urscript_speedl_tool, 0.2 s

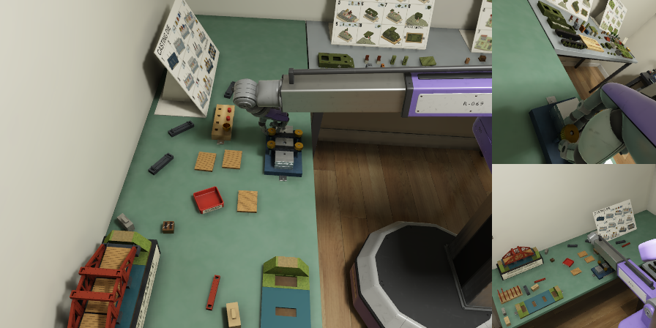R 103 898 945, 0 100 0, 87 0 50, 21, tips 15 27 122, 24 61 123, 6 65 123, -8 29 65, -17 31 57. Base. Camera 975, 1 75 66, 100 -2 0

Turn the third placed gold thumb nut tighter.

speedl(in_tool([0.003, -0.009, 0.000, -0.01, 0.00, -1.57]), a=5)
rq_move(184)
set_thumb([0.001, -0.016, 0.001])
set_index([0.001, 0.019, 0.002])
set_middle([0.001, 0.014, 0.000])
set_ring([0.000, 0.000, 0.000])
set_little([0.000, 0.000, 0.000])
set_base([0.000, 0.000, 0.00])
